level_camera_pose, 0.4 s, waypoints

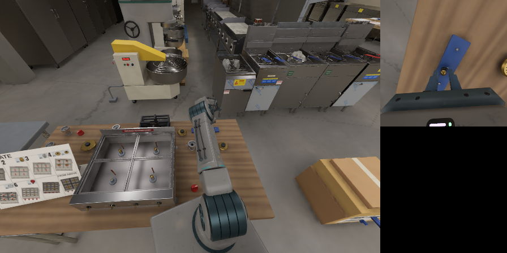R 137 812 775, -1 100 0, 54 0 -84, 25. Base. Head -21 46. Camera 854, 0 72 69, 100 0 0
R534703444499600500554500416025 B500500500 E500500

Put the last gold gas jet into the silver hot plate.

R534705444499600500553501416025
